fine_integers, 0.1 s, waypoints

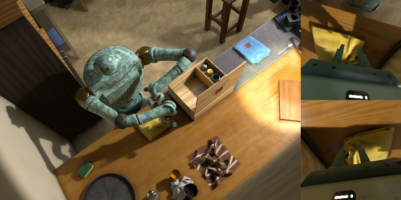R 494 106 78, -7 -11 -99, 1 -99 11, 40. L 362 106 76, 8 -20 -98, 2 98 -20, 40. Base. Camera 1054 -155 1650, -43 15 -89, 58 80 -15
49430,10569,7844,30320,117,-1065,3971,36236,10574,7552,123,30490,-3132,3990,0,0,0

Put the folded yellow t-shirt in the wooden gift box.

49371,7868,8781,30465,108,-1035,3971,36510,11059,8714,-1408,30579,-3212,3990,-5,-16,-5
